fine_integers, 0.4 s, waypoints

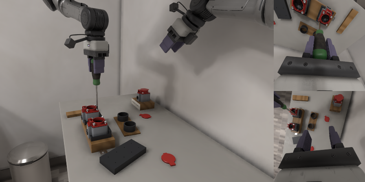R 294 -176 346, 29 60 -74, 91 -42 1, 50. L 198 75 253, 0 -1 -100, 51 86 -1, 29. Base. Camera -353 -271 372, 91 30 -30, 33 -94 4
29406,-17565,34585,-22130,-14121,-8526,4981,19786,7520,25291,8272,30302,-99,2878,0,0,0

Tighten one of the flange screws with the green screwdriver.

29334,-17591,34562,-22128,-14123,-8514,4981,19748,7449,25788,12524,28814,-124,0,-8,-22,1
